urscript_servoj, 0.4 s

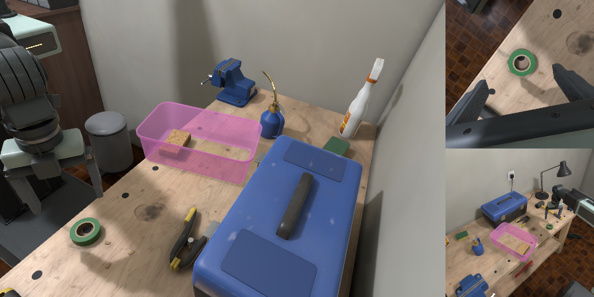R joints 15 86 0 -90 22, 636 -158 128, 0 0 -100, 61 79 0, 100. Torso joints 704. Camera 1036 -319 564, -32 69 -65, 87 48 8
servoj([0.2628, 0.086, -0.0018, -1.5694, 0.3893])
rq_move(23)
set_torso([0.704])

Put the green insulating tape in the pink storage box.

set_torso([0.657])
